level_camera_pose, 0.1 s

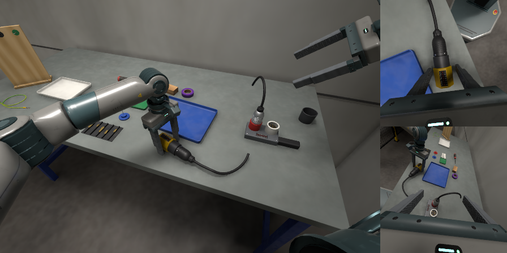R 324 258 509, -65 66 36, 32 -19 93, 128. L -83 537 446, 9 99 -7, -62 0 -79, 77. Camera 1386, 0 70 71, 100 0 0
R581564377435566536532481593128 L479634362509599493438500421077

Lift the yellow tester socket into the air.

R581564377435566537532481593128 L480636361509599493438500421077
